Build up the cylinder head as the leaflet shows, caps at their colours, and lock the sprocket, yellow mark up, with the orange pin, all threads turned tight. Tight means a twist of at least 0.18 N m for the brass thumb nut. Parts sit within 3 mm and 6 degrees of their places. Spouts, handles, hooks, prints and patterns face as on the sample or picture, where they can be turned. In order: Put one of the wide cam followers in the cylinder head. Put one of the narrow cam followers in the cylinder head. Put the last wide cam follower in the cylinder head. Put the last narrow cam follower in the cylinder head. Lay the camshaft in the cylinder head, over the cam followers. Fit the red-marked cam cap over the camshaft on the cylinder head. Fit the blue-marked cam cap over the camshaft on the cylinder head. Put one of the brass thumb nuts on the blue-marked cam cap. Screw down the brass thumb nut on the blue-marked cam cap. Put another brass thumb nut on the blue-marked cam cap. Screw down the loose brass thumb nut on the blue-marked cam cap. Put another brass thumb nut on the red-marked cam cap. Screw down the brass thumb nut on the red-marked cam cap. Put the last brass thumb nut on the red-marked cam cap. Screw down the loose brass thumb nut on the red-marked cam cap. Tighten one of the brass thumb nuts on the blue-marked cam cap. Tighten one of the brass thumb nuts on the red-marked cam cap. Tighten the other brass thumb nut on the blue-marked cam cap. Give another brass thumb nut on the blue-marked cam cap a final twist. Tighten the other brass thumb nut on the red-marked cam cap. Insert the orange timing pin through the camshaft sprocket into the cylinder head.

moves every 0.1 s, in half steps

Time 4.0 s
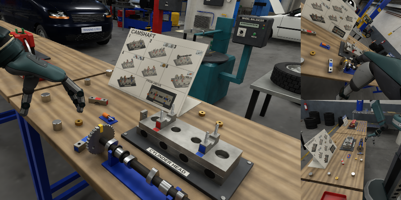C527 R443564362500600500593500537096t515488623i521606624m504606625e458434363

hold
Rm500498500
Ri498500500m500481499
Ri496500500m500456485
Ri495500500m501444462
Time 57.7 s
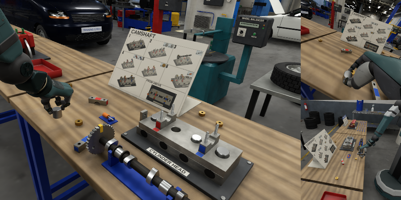C527 R428587400472592527570500571011t515528624i515565625m507544563e412464321

R562436490500512500500
R582436487500514500500
R591442487499516499500
R596446487500516500500
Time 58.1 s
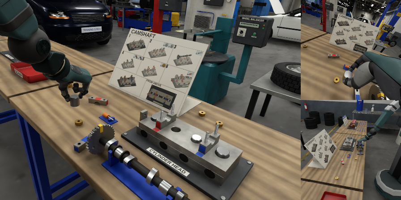C527 R446573398475592530578500563011t515528624i515565625m507544563e417456313

R599452487500516500500
R602458485500516500500
R605460485500516500500
R605464485500516500500
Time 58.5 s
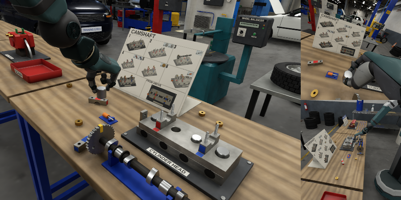C527 R465565395479592533584500554011t515528624i515565625m507544563e424453308

R605470485500516500500
R606476483500516500500
R609482483500516500500
R611488485500516500500
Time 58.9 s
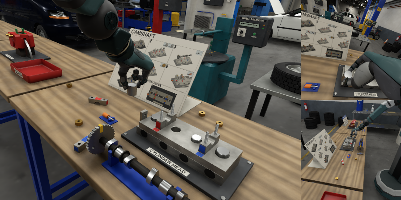C527 R487559392483592535590500544011t515528624i515565625m507544563e432455305

R609500483500514500500
R609514483500514500500
R602534485501514499500
R592552486501512499500
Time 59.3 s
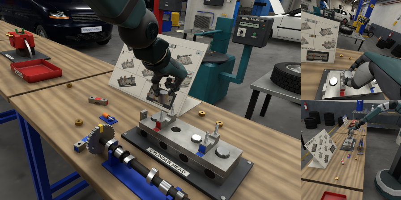C527 R512564389487592536594501533011t515528624i515565625m507544563e441465305

R572572488500508500500
R550584491501506499500
R527578493
R513560496
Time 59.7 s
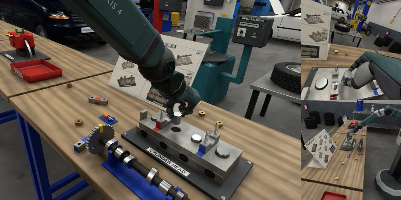C527 R522580388488592537596500529011t515528624i515565625m507544563e449481306

R506530497500500500500
R501510499500500500500
hold
R499500499
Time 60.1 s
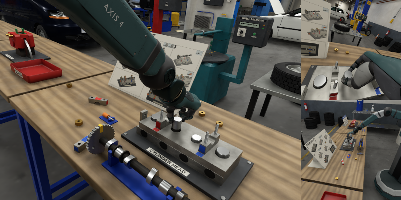C527 R522583388488592537596500529011t515528624i515565625m507544563e450484307

hold
R499502499
R497508497
R499514499
R500518500
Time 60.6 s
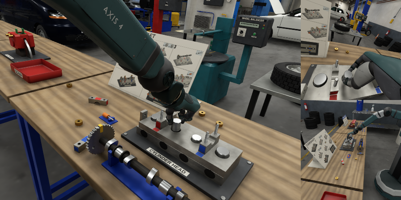C527 R522584387488592537596500529011t515528624i515565625m507544563e450485307

R500522500
R499524499
R499514499
R499504499
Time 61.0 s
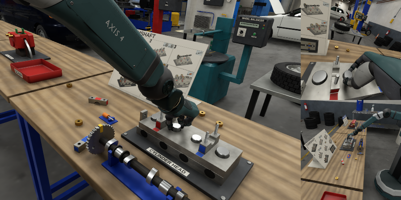C527 R522588388489592537596500529011t515528624i515565626m507544563e450488307

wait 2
R500502500t501510497i502489497
Rt499500500i500499500
Rt500498500i500502500
Rt500496500i500504500
Ri500504500
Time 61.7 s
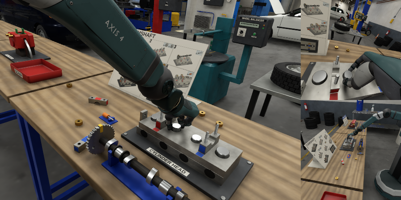C527 R522588388489592537596500529014t515526624i515567626m507544563e450488307

Rt500497500
Rt500497500
Ri500503500
R500490500
R500468500
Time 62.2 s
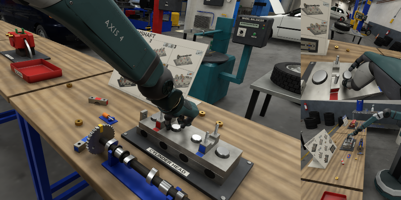C527 R522588387488592537596500529019t515523624i515570625m507544563e450488307

R500444500t500501500m500499503
R500430500i500499500m500500506
R500432500m500500507
R500446500m500500506
